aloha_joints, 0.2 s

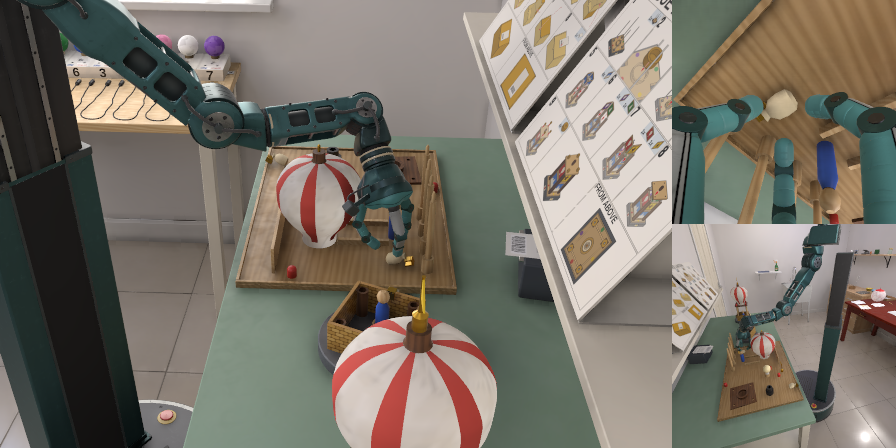R joints -56 34 56 -45 -84 -86, 446 377 58, 15 7 -99, -83 56 -8, 42, tips 0 -29 153, 25 15 152, -25 15 152. Torso joints 798. Base. Camera 1068 -591 838, -51 66 -54, 79 62 1
[-0.970, 0.602, 0.984, -0.783, -1.467, -1.496, 0.29, 0.000, -0.029, 0.153, 0.025, 0.015, 0.152, -0.025, 0.015, 0.152, 0.798, 0.000, 0.000, 0.000]

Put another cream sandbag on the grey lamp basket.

[-0.969, 0.613, 0.927, -0.788, -1.434, -1.452, 0.22, 0.000, -0.023, 0.151, 0.018, 0.011, 0.150, -0.019, 0.011, 0.150, 0.798, 0.000, 0.000, 0.000]
